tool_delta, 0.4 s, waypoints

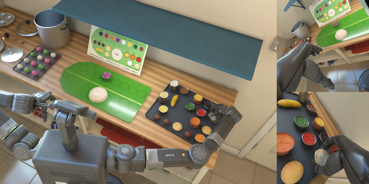R 484 1246 760, 0 100 1, -6 -1 100, 48, tips 15 14 124, 24 76 125, 7 77 125, -10 40 60, -21 39 54. L -393 982 629, 0 100 0, -11 0 -99, 96, tips 15 12 123, 21 -106 124, 4 -106 125, -13 -107 122, -28 -104 102. Base. Camera 1307, 2 80 60, 100 -3 0

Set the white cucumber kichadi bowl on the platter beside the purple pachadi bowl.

R500501488500500500485t500514499i500494499m500493498r499502496l500501498 L500500500500500500500
